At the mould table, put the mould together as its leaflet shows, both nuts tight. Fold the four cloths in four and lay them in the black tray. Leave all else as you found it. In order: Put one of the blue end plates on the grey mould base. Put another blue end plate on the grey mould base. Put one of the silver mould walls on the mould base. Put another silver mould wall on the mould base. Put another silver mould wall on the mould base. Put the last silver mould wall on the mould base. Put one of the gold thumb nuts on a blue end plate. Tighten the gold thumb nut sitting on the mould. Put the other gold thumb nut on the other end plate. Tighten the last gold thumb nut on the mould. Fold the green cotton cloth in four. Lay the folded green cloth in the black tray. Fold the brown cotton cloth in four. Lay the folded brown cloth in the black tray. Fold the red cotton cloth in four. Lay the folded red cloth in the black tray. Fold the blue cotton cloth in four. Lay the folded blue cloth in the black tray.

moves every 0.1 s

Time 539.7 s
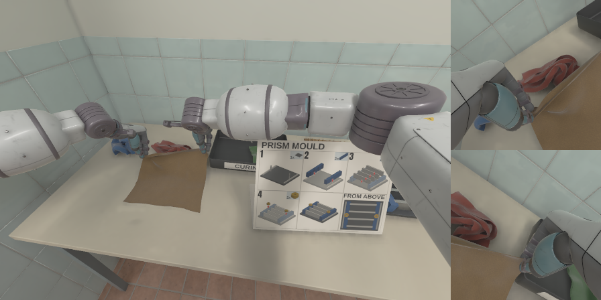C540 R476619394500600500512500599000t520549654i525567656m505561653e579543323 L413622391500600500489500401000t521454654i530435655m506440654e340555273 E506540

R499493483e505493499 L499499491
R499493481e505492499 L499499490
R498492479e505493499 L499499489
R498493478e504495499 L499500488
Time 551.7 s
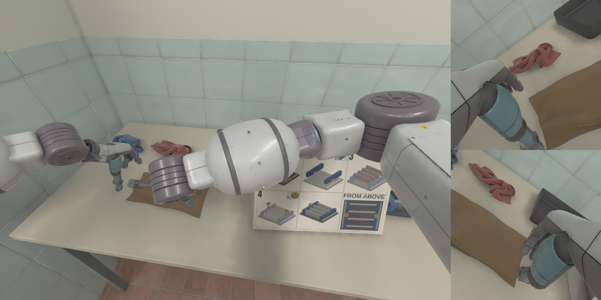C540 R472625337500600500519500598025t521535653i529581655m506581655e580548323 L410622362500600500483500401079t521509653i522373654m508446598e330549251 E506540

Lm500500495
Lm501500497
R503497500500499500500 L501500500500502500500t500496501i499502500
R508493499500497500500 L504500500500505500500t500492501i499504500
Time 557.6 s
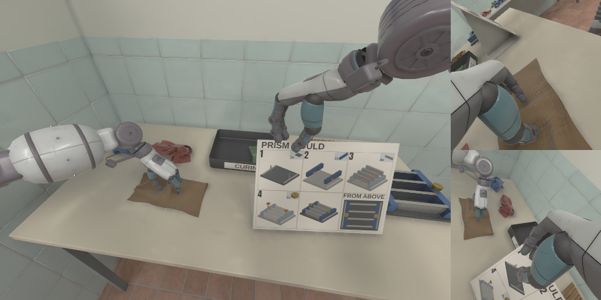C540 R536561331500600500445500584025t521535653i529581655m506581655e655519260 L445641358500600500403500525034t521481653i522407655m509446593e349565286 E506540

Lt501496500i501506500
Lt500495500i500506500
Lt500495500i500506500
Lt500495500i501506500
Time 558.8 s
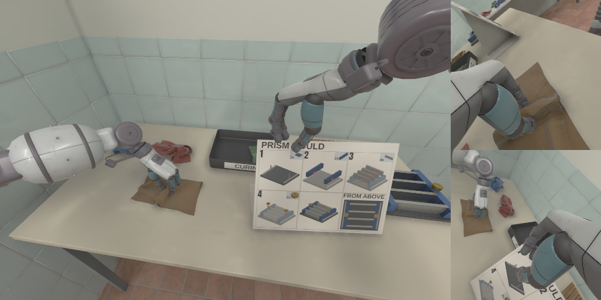C540 R536561331500600500445500584025t521535653i529581655m506581655e655519260 L445641358500600501403500525009t521466654i524428656m509446593e349565286 E506540

Lt500493499i501508499
Lt501493499i501507499
hold
Lt501496500i501505499
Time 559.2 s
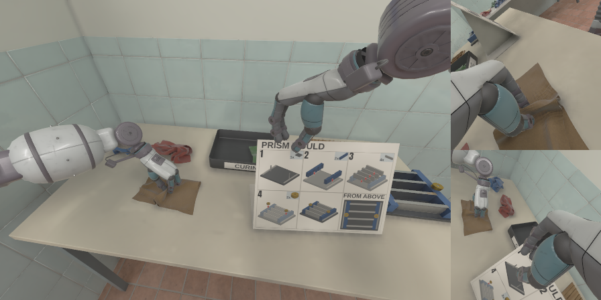C540 R536561331500600500445500584025t521535653i529581655m506581655e655519260 L444641358500600501403500525000t521460653i525435655m509446593e349565286 E506540

Lt500496500
Lt500495500i500504499
Lt500495499
Lt501485496i502515495m500500497
Lt503475491i505525489m500501496
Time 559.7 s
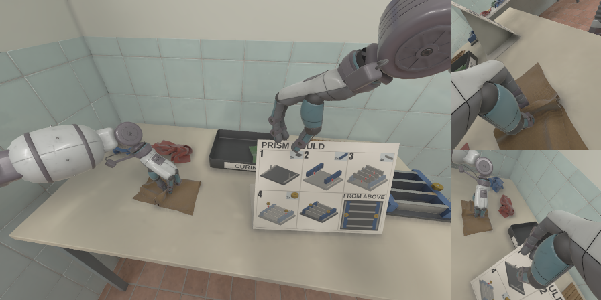C540 R536561331500600500445500584025t521535653i529581655m506581655e655519260 L444641358500600501403500525000t521458653i525436655m509446593e349565286 E506540

Lt503472489i505528487
Lt503470489i505527487m500500496
Lm500500496
Lm500500496
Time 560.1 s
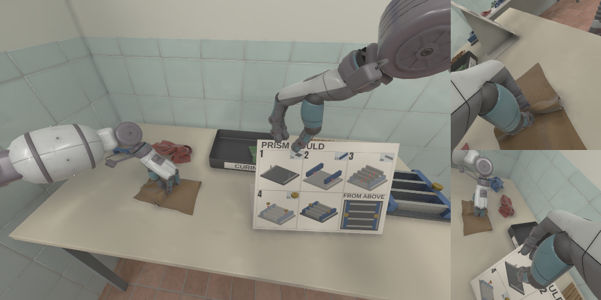C540 R536561331500600500445500584025t521535653i529581655m506581655e655519260 L444641358500600501403500525000t521457653i526438655m509446587e349565286 E506540

Lm500500496
Lm500500496
Lm500500496
Lm500500496
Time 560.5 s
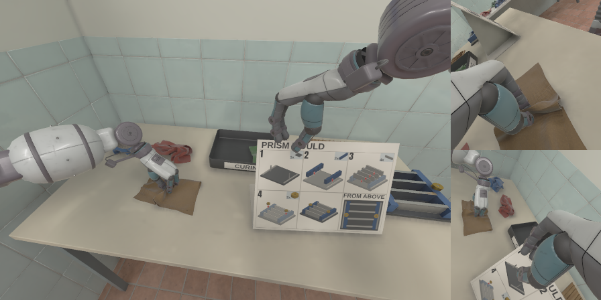C540 R536561331500600500445500584025t521535653i529581655m506581655e655519260 L445641358500600501403500525000t521457653i526438655m509446582e349565286 E506540

Lm500499497
hold
Lm500498499
L500502500
L500498500
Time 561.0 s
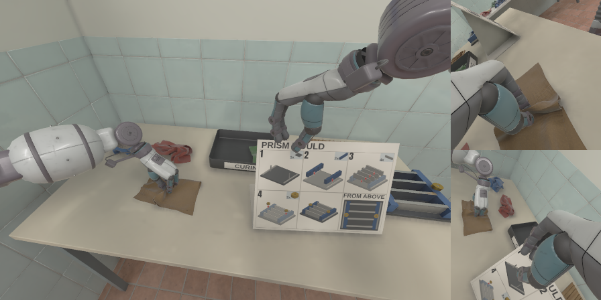C540 R536561331500600500445500584025t521535653i529581655m506581655e655519260 L445641358500600500403500525000t521457653i526438655m509444579e349565286 E506540

L500492500
L500485500
L500479500
L500476500
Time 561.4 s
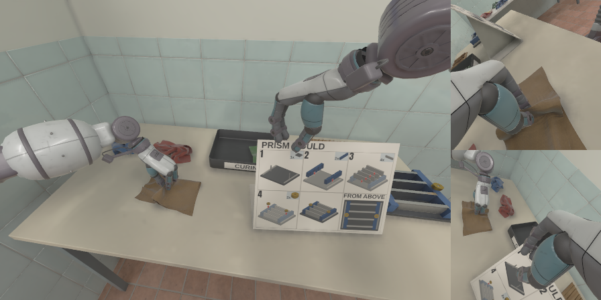C540 R536561331500600500445500584025t521535653i529581655m506581655e655519260 L444634358500600501403500525000t521457653i526438655m509444579e348564285 E506540

L500475500
L500475500e498490500
L500474500e498487501
L500476500
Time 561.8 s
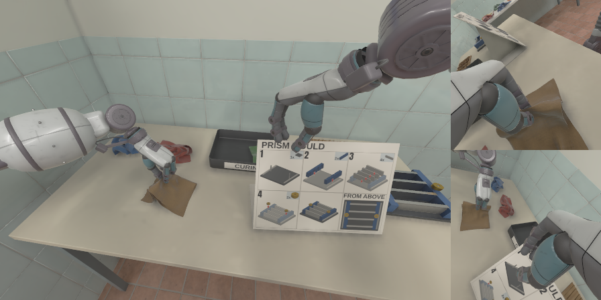C540 R536561331500600500445500584025t521535653i529581655m506581655e655519260 L445624358500600501403500525000t521457653i526438655m509444579e347560285 E506540

L500478500
L500481501
L500484500499500500500
L500488500
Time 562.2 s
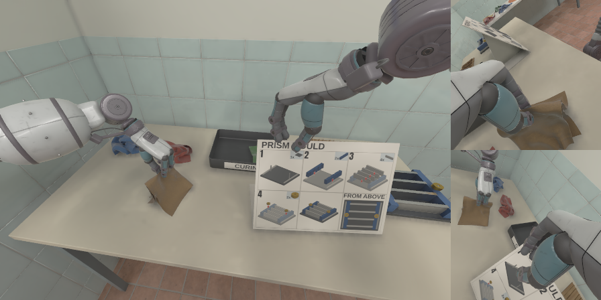C540 R536561331500600500445500584025t521535653i529581655m506581655e655519260 L444617358500600500403500525000t521457653i526438655m509444579e347557285 E506540

L501491500
L500494501
L500498500
hold
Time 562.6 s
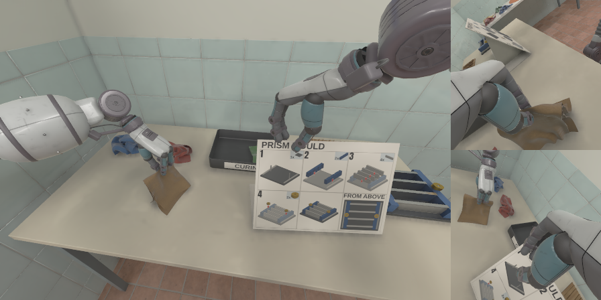C540 R536561331500600500445500584025t521535653i529581655m506581655e655519260 L444615358500600500403500525000t521457653i526438655m509444579e347557285 E506540

hold
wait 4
L504497499
L508495498
L513492497500499500500
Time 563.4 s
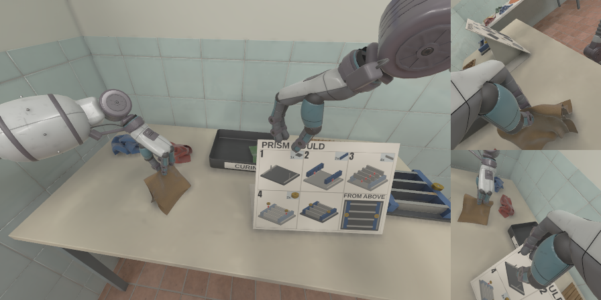C540 R536561331500600500445500584025t521535653i529581655m506581655e655519260 L446614357500600500403500525000t521457653i526438655m509444579e347557286 E506540

L515491497
L517489496
L518490495
L520493495e505496508
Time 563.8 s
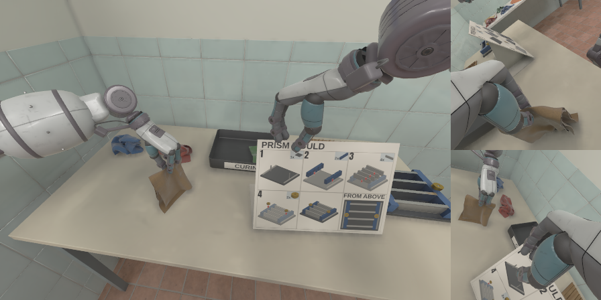C540 R536561331500600500445500584025t521535653i529581655m506581655e655519260 L452610356500600500403500524000t521457653i526438655m509444579e349556288 E506540

L521497495500499500500
L522501495
L521504495
L521506495
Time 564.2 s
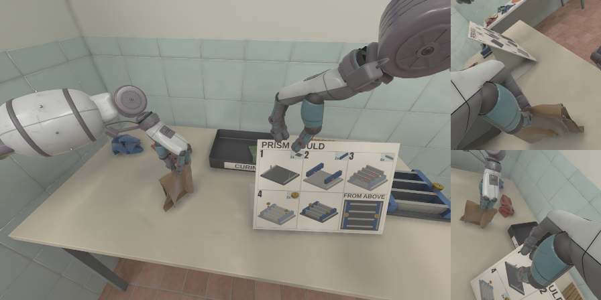C540 R536561331500600500445500584025t521535653i529581655m506581655e655519260 L461610354500600500403500523000t521457653i526438655m509444579e352556292 E506540

L521507495500499499500
L520509495
L519511496500499500500
L519513496501499500500
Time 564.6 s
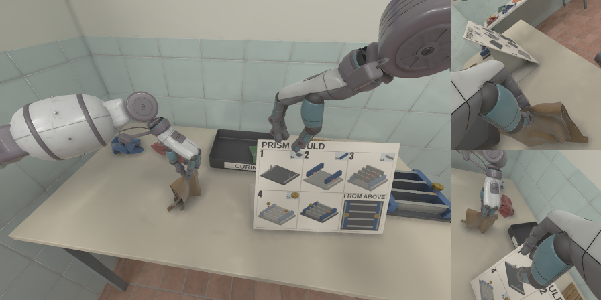C540 R536561331500600500445500584025t521535653i529581655m506581655e655519260 L469613352500600500402500522000t521457653i526438655m509444579e355559295 E506540

L518515497e507504507
L517516496500499500500
L517515497
L517515496500499500500
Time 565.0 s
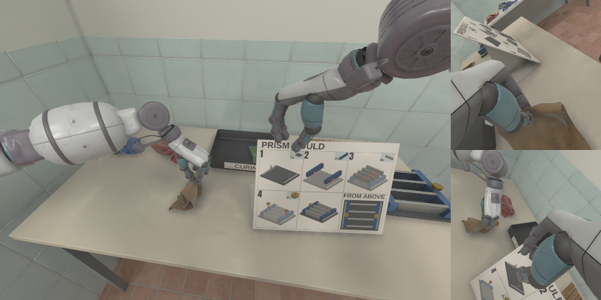C540 R536561331500600500445500584025t521535653i529581655m506581655e655519260 L476620351500600500402500521000t521457653i526438655m509444579e359561298 E506540

L517515497
L518514496500499499500
L517515496
L518514496500499500500
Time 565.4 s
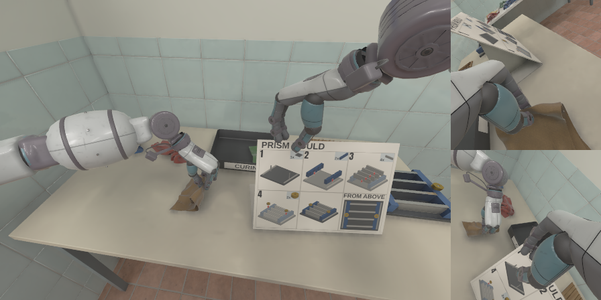C540 R536561331500600500445500584025t521535653i529581655m506581655e655519260 L483625349500600499402500519000t521457653i526438655m509444579e362565301 E506540

L517514497501498500500e510504508
L517512498501497500500
L516511498501496500500
L514510498500496499500
